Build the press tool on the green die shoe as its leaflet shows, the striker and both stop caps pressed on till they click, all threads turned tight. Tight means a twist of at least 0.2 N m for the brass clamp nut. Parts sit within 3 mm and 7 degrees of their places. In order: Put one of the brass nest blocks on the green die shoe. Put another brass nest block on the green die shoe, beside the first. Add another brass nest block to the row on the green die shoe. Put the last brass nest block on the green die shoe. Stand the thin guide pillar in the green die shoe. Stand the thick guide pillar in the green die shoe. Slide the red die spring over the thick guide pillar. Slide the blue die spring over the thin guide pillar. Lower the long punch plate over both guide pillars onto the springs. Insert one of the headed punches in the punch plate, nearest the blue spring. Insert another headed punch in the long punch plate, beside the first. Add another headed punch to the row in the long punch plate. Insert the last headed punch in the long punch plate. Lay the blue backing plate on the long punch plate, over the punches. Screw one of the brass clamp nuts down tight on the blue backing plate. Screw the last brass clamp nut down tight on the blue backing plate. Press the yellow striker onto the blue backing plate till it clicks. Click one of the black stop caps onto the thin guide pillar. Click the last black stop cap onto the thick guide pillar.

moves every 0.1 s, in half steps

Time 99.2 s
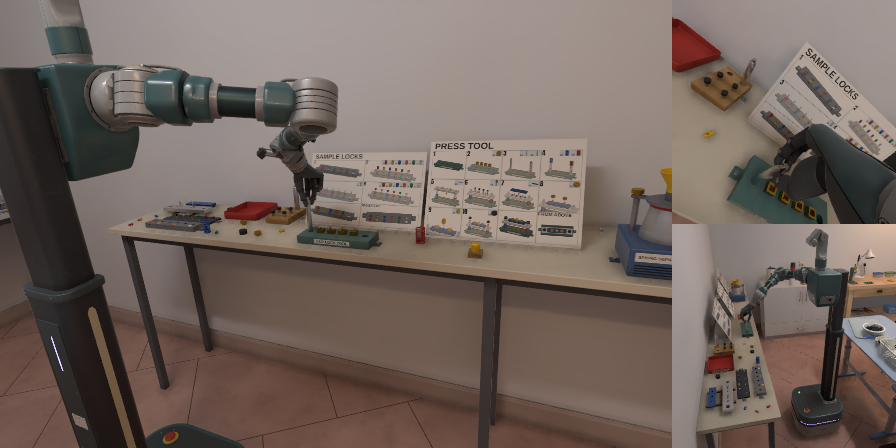C518 R474578562501600502543498590007t515535624i524557626m506556625r490543556l478542551e490504464

R499510498
R497508500
R496510498
R496510498
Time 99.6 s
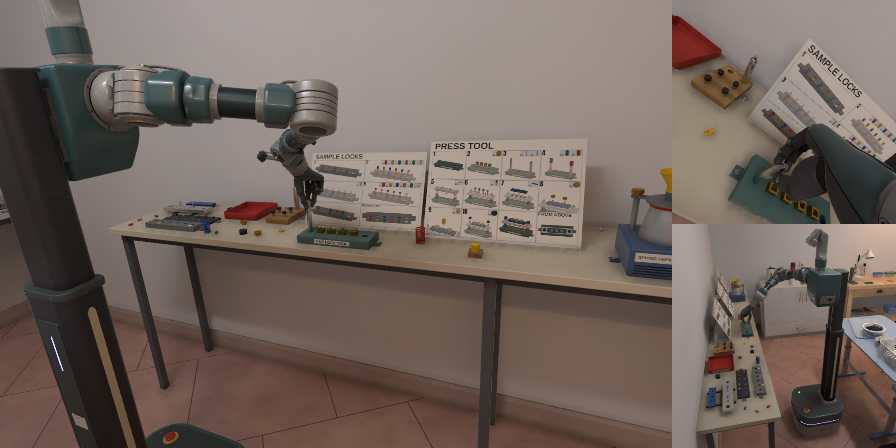C518 R474580562501600502543498590007t515535624i524557626m506556625r490543556l478542551e490505465

R498510497
R497506500
R497504500
R497502500
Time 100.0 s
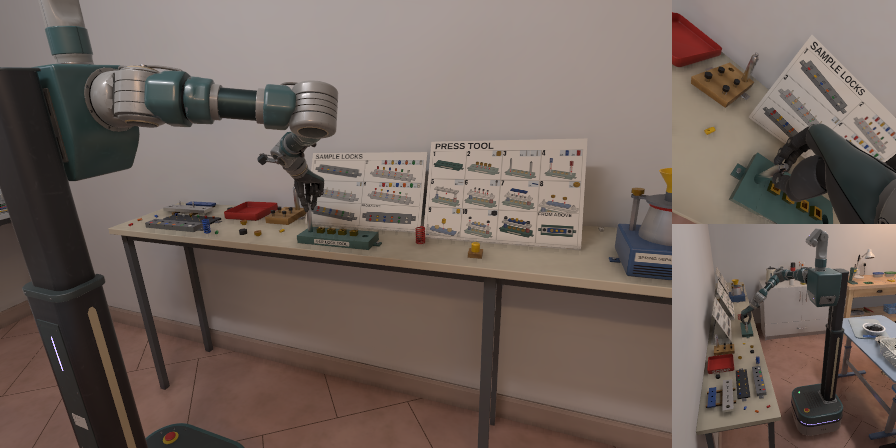C518 R474582562501600502543498590007t515535624i524557626m506556625r490543556l478542551e490505465

R496502498
R496502498
hold
hold
R497504500499500498500t501508498i499494498m500497499
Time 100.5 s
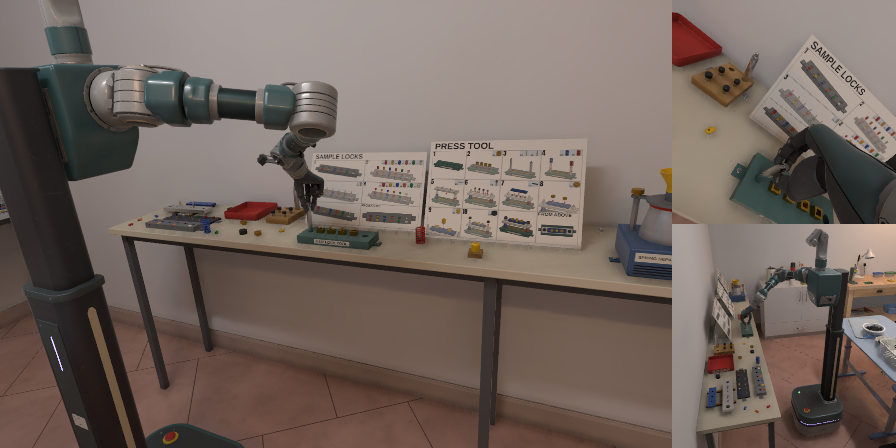C518 R474582562501600502543498590007t515535624i524557626m506556625r490543556l478542551e490506465

Rt500501500i500500501m500499500
R499502498t500499500i500501500m500501500
Rt500499500i500502500m500502500
Rt500498500i500502499m500503500
